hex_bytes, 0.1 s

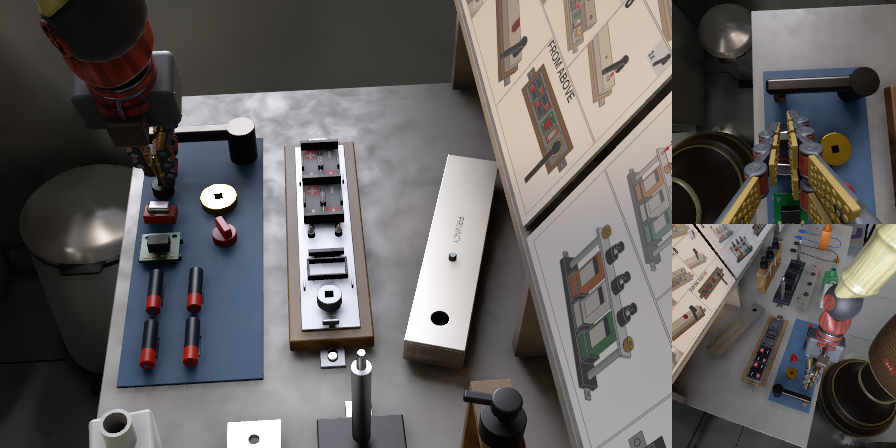R -205 660 732, -2 93 38, 100 0 5, 7. Camera 707, -1 72 69, 100 2 0

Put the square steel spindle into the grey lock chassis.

8347FE787800800800FFF
